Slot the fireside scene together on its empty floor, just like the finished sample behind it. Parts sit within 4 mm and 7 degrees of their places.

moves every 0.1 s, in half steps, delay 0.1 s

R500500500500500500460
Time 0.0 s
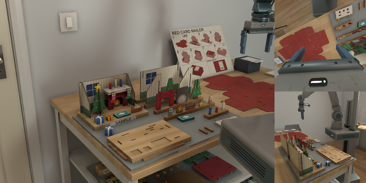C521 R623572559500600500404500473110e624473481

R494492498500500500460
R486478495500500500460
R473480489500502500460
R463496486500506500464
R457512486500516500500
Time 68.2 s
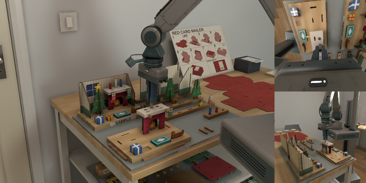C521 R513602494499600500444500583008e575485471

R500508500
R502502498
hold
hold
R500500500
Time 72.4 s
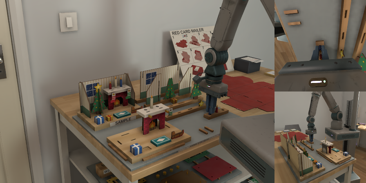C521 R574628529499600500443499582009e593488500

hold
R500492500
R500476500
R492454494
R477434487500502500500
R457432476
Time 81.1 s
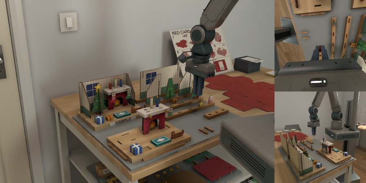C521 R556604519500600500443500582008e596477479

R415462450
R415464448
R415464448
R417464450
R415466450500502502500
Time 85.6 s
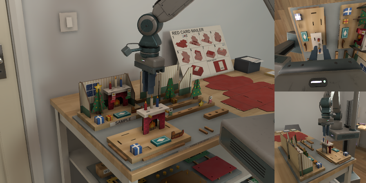C521 R511592495499600500444499583018e579483470

R567506589
R565510589
R567512589
R567512589
R567512589
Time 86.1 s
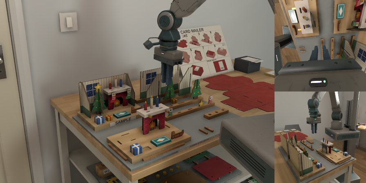C521 R529593519499600500444499583015e587481478

R567512589
R567510589
R567510589e521510549
R567510589
R567512589
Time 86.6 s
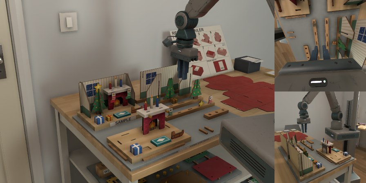C521 R547596543499600500444499583015e592483490

R564512587
R560512581
R552512571500500498500
R536520548
R519528527
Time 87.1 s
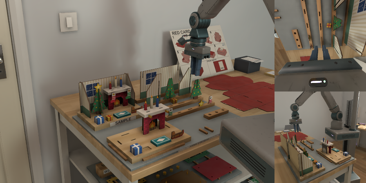C521 R565599566499600499444500583015e597488503

R509534512
R502536504
R500536500
R500534498
R500526500
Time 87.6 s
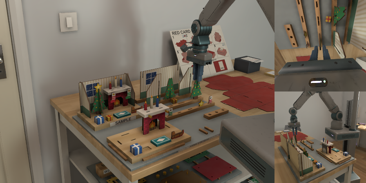C521 R567608569500600499444500583015e595493508

R500518500
R500508500
hold
hold
R500500500500500500485
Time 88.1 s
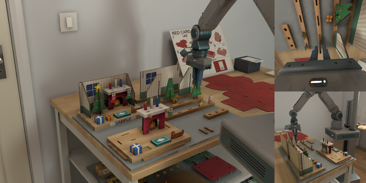C521 R567613569499600500444500583015e594495510

hold
hold
hold
R500492500
R500474500
R494452490
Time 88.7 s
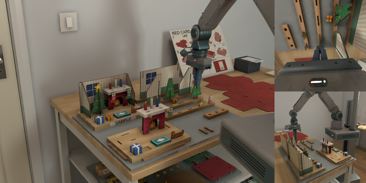C521 R567612569500600500444500583004e594494510

R483432475
R468428456
R455438436
R446452423500500500500
R440462417
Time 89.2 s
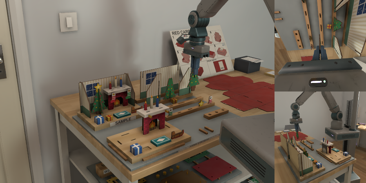C521 R561596560499600500444500583004e596486498

R440468417
R440470419
R440468417
R440468417
R440468417
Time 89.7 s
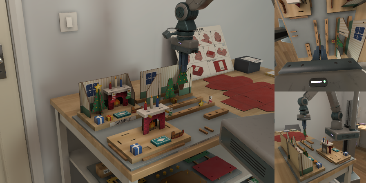C521 R544587538499600500444500583004e594479484

R440468417
R440468417
R440468417
R440468419
R440468419
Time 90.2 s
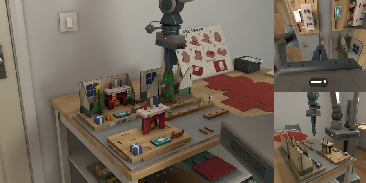C521 R527578515500600500444500583004e593477474

R440468417
R440468417
R440470417
R438474417
R442494421
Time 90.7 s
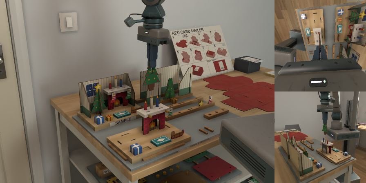C521 R510569493500600500444500583003e588478467

R448530429
R457564444
R472590463
R487602481
R496604492
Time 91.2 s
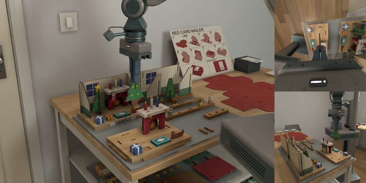C521 R497580476500600500444500583003e576483464

R498598498
R500584500e465530514
R502564500
R502542502
R500524500
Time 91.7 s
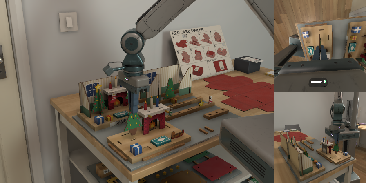C521 R497604475500600499444500583003e566491466

hold
R500500500
hold
hold
hold
R502504500502500500500
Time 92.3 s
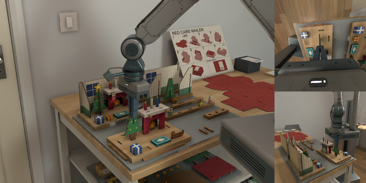C521 R497608475499600499444500583003e564493466

R502508500
R502510500
R502512502
R502516502
R502518500
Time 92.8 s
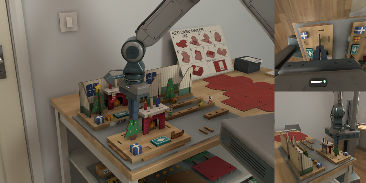C521 R497610475499600500444499583003e564493466

R502518500
R502518500
R500522500
hold
R500518500
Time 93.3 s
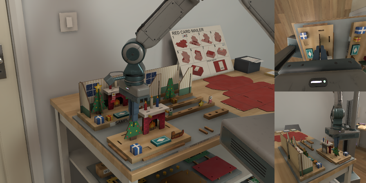C521 R497611475499600500444499583003e563494466

R502514500
hold
hold
R500522500
R500528500
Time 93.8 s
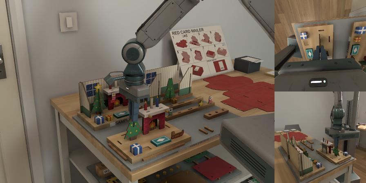C521 R497611475499600500444499583003e563494466

R500534500
hold
R502524500
R502512500
R502510500
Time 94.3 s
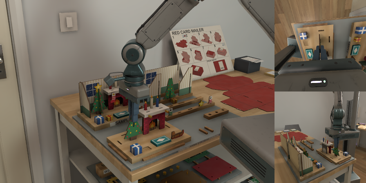C521 R497611475499600500444499583003e563494466

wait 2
R502520500
R502530500
R502536500
R500538502
R502522500
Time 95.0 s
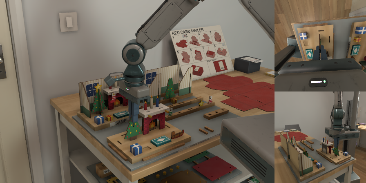C521 R497612475498600501444499583004e562495466

R502508500
R502506500
hold
hold
R502504502500498498510
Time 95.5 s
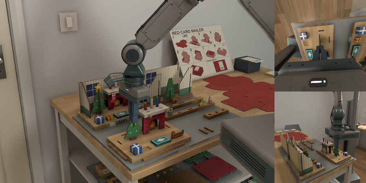C521 R497612474499600500444499583003e563494466

hold
R500504500
hold
R500488500
R500466500
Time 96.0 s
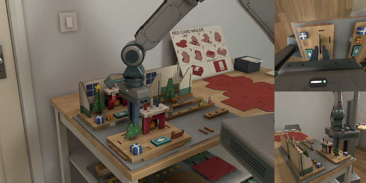C521 R497612474500600500443500582013e562495466

R502442508
R509424524500502502500
R520428547
R532448570
R537472588500500498503
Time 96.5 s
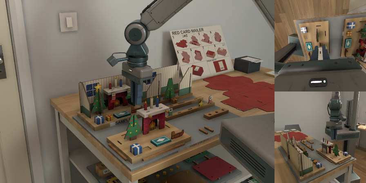C521 R500596482498600500444499583013e571488467

R539488594
R539496594
R539496594
R539496594
R541498596
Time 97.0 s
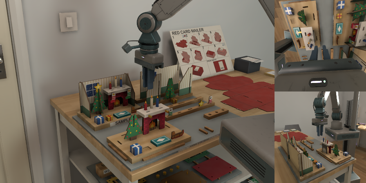C521 R511593507499600500444499583016e578485476

R541498596
R539496594
R539496594
R539498594e517512549
R539496596e517514549
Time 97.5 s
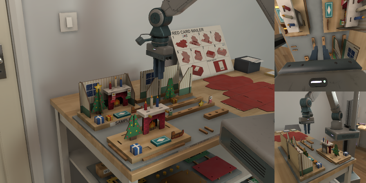C521 R522592533499600500444499583016e582487486

R541496596
R539498594
R539500594500500500500
R537512590
R534528582
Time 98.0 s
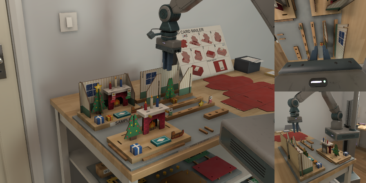C521 R533591559499600500444499583016e585491499

R525540559
R512548529
R502550508
R500546500
R500536500
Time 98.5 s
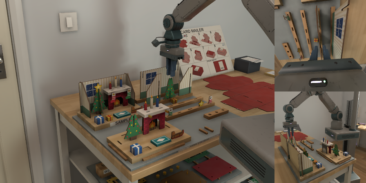C521 R537603570499600500444499583016e584499509

R500526500
R500514498
R500506500
hold
R500500500
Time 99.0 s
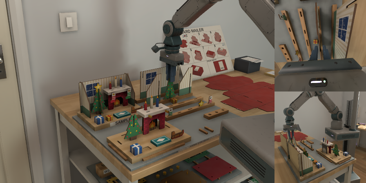C521 R537608570499600500444499583016e583502511

hold
R500498500500500500484
hold
R500500500
hold
R500490500
R500472500
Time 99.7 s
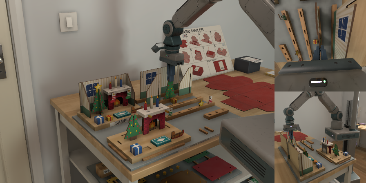C521 R537608570499600500444499583003e583502511

R500446500
R502418500
R502398498
R500392496
R498392492
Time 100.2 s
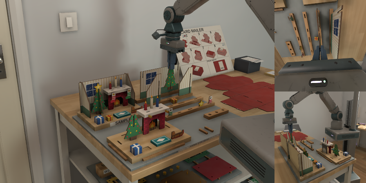C521 R537591569499600501444499583003e586495506

R495392488
R493400482
R489414475
R486436471498494500500
R486456469498486500500
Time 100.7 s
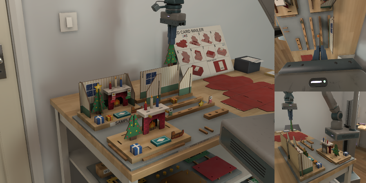C521 R536564565499600501444499583003e590488498

R488472467500476500500
R484482461500468500500
R479494449500464500500
R475506437500464500500
R470512425500464500500
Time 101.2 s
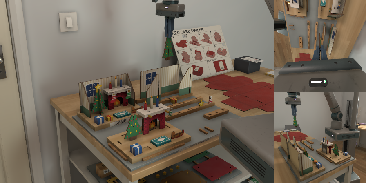C521 R531556555499600500426499567003e592484492

R468514422500462500500
R466516420500462500500
R468516422498462498500
R468516422498462500500
R468514422500464500500
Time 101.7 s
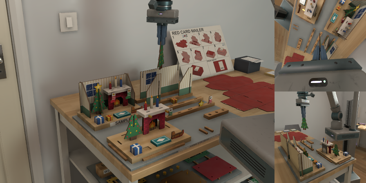C521 R522560534500600500407500537003e592481484

R468514422500464500500
R468514420500462500500
R468516422500462500500
R468516422500464500500
R468516422498464500500
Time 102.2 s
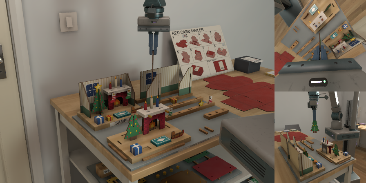C521 R513564512500600500400500502003e590479479

R468516422498462500500
R468514424500462500500
R468514426500464502500
R473512435500464502500
R479512447500464500500e484508501
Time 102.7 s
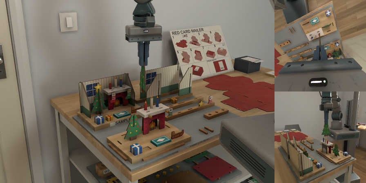C521 R504569491500600500405499468003e586481475

R484512457500468500500
R484512465500474500500
R484518463500484500500
R484532459500494500500
R486538467
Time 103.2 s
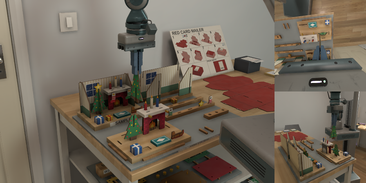C521 R499572479500600500417500444003e581483475

R493532482
R500520498
hold
hold
hold
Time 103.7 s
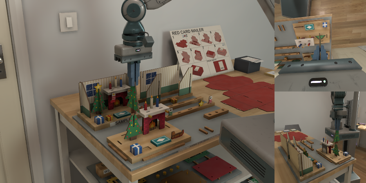C521 R497579475500600500417500444003e578485474

R500500500
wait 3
R500504500
R500512500
R500518500
R500524500
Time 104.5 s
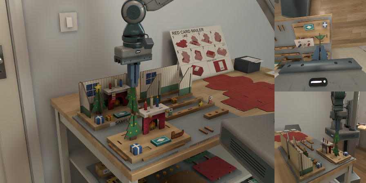C521 R497581475500600500417500444003e577485474

R500532500
R500542500
R500542500
R502536500
R502530500
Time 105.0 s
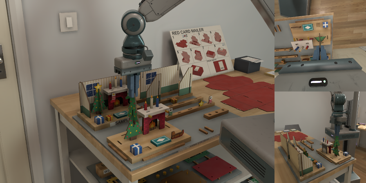C521 R497590475500600500417500444003e574488475

R500526500
R500530502
R500536502
R500542500
R500542500
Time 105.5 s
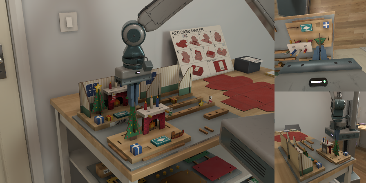C521 R496598475500600500417500444003e571490476

R500540500
R500534500
R502524500
R502516500
R502510500
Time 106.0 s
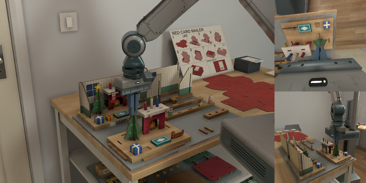C521 R496605475499600500417499444003e567493477

R500504500
hold
R502502500
hold
hold
R502502500500500500510
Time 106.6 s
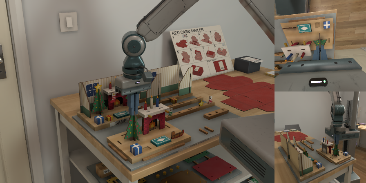C521 R496605475499600500417499444003e567493477

hold
hold
hold
R500488502
R500466500
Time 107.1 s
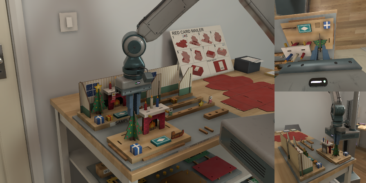C521 R497605475499600500417500444013e567493477

R505444510
R513428527
R525438553
R538468576500504500500
R545496590500506500522
